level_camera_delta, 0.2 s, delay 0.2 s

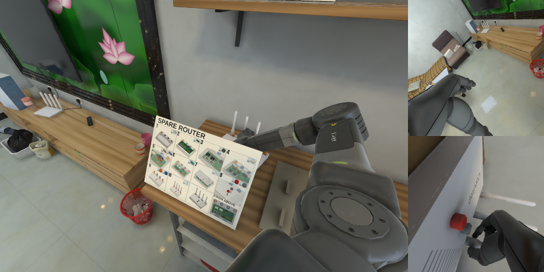R 256 578 615, 76 57 33, -39 0 92, 9, tips 13 28 125, 16 60 124, 7 45 63, -10 43 56, -22 41 51. L -510 214 -121, 0 100 0, 76 0 -65, 96, tips 15 12 123, 21 -106 124, 4 -106 125, -13 -107 122, -28 -104 102. Base. Head -39 40. Camera 639, 1 66 75, 100 -1 0

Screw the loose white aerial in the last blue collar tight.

R500500500500500500510t501494499i499510500m500499507r500499504l500498505 L500500500 B500500500
